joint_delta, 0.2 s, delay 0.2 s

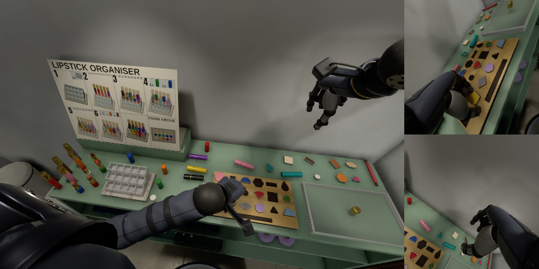R joints 129 31 -125 108 86 -47 60, 552 -83 323, -1 0 -100, 94 33 -1, 31, tips 15 14 124, 16 77 125, 6 44 74, -9 40 66, -21 39 59. L joints 4 19 -46 126 -2 -82 32, 374 39 30, -1 0 -100, -95 33 1, 24, tips 15 -20 125, 15 -74 125, 6 -44 74, -10 -40 66, -22 -39 59. Torso joints 753. Base. Camera 121 33 642, 60 27 -75, 41 -91 0

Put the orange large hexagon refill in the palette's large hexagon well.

R367566505383562598175501t500500500i499502500m500500501r500500500l500500501 L499500500498500502500501t500500499i500500500m500500500r500500500l500500500 B500500500
